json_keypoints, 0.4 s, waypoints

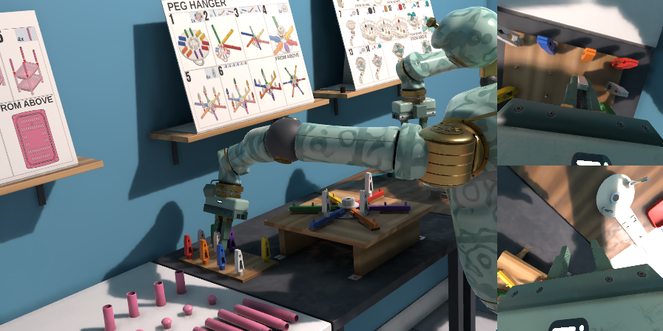R 469 -263 190, 1 -1 -100, -54 -84 0, 40. L 675 326 40, 1 35 -94, 100 -2 1, 11. Base. Camera -442 1325 610, 68 -69 -24, -72 -69 -9
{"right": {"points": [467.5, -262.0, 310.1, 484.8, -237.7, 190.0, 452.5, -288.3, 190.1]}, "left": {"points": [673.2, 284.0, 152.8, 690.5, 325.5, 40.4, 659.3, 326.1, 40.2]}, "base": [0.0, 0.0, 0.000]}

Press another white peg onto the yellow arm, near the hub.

{"right": {"points": [467.1, -262.2, 310.6, 484.5, -237.8, 190.5, 452.1, -288.4, 190.6]}, "left": {"points": [615.8, 261.2, 197.5, 637.6, 308.8, 89.0, 617.5, 309.6, 87.2]}}
